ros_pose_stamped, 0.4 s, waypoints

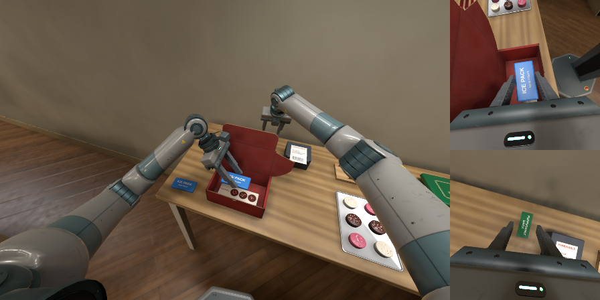R 862 -105 132, 42 -1 -91, -6 -100 -1, 63. L 534 37 129, -11 -56 -82, -98 19 0, 56. Base. Camera 138 14 666, 71 12 -70, 17 -99 0
right_pose: {position: {x: 0.8623, y: -0.1048, z: 0.1323}, orientation: {x: 0.977, y: -0.029, z: 0.212, w: 0.001}}
right_gripper: {position: 0.0631}
left_pose: {position: {x: 0.5336, y: 0.0366, z: 0.1293}, orientation: {x: 0.609, y: -0.734, z: 0.190, w: 0.231}}
left_gripper: {position: 0.0558}
base: {forward: 0.0000, left: 0.0000, turn_left: 0.000}

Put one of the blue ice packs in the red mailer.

right_pose: {position: {x: 0.8621, y: -0.1055, z: 0.0761}, orientation: {x: 0.976, y: -0.071, z: 0.207, w: 0.016}}
left_pose: {position: {x: 0.5336, y: 0.0366, z: 0.1298}, orientation: {x: 0.609, y: -0.734, z: 0.190, w: 0.232}}
left_gripper: {position: 0.0547}
